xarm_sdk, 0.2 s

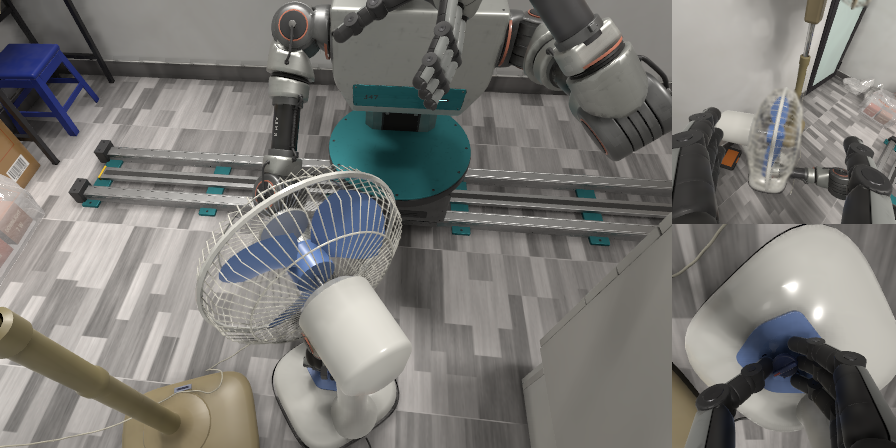R 649 -146 89, 0 0 -100, -8 100 0, 22, tips 0 -20 145, 23 13 145, 0 20 147, -23 13 145. L 513 -56 874, 60 -60 -53, -71 -71 0, 126, tips 0 75 145, 23 -74 147, 0 -73 147, -23 -74 147. Base. Camera 959 -52 1160, -57 -10 -81, -12 99 -3
right.set_servo_cartesian([648.8, -145.9, 89.3, 179.8, -0.1, -175.2])
right.set_gripper_position(148)
right.move_thumb(0.0, -19.7, 145.1)
right.move_index(23.0, 13.1, 145.5)
right.move_middle(0.0, 20.0, 146.9)
right.move_ring(-23.0, 13.1, 145.5)
left.set_servo_cartesian([513.1, -56.4, 874.1, -180.0, -58.1, -44.9])
left.set_gripper_position(850)
left.move_thumb(0.0, 75.2, 145.2)
left.move_index(23.0, -73.7, 146.8)
left.move_middle(0.0, -73.5, 146.9)
left.move_ring(-23.0, -73.6, 146.8)
base.move(0.0, 0.0, 0.0)

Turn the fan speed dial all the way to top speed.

right.set_servo_cartesian([648.9, -145.1, 89.8, 180.1, -0.1, -197.6])
right.set_gripper_position(45)
right.move_thumb(0.0, -11.9, 141.9)
right.move_index(23.0, 12.5, 145.5)
right.move_middle(0.0, 11.0, 144.7)
right.move_ring(-23.0, 12.4, 145.5)
left.set_servo_cartesian([511.9, -56.2, 874.4, -180.0, -57.9, -45.0])
left.move_thumb(0.0, 75.6, 145.2)
left.move_index(23.0, -74.2, 146.6)
left.move_middle(0.0, -73.1, 146.7)
left.move_ring(-23.0, -74.1, 146.6)
base.move(0.0, 0.1, 0.0)
